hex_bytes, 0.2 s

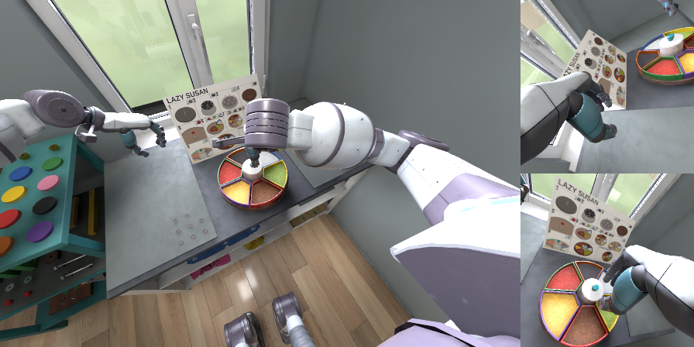R -19 445 365, -1 100 0, -7 0 100, 37, tips 21 29 153, 30 86 155, 6 87 154. L -396 476 431, 0 100 0, -59 0 -81, 42, tips 22 -27 153, 34 -89 155, 9 -90 155. Base. Head -22 56. Camera 673, 0 83 55, 100 0 0

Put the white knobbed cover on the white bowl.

7E17C77BF8057FA7FEB17800800800800800800800800800800800800800800800A42800800800800800800800800800800800800800800
